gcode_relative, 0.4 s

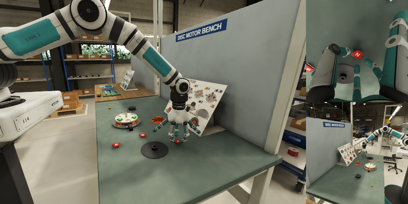R 699 59 35, 0 0 -100, -24 -97 0, 45, tips 0 -31 146, 110 -36 132, 18 25 147, -18 24 146, -113 -37 129. Base. Camera 478 -500 389, 17 94 -28, 98 -19 -1

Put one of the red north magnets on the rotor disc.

G91 G1 X0.6 Y-0.2 Z-15.1 A0.0 B0.0 C0.0 S33.9
M100 (thumb) 0.0 7.8 0.0
M100 (middle) -3.9 -5.9 -1.0
M100 (ring) 4.1 -5.1 0.0
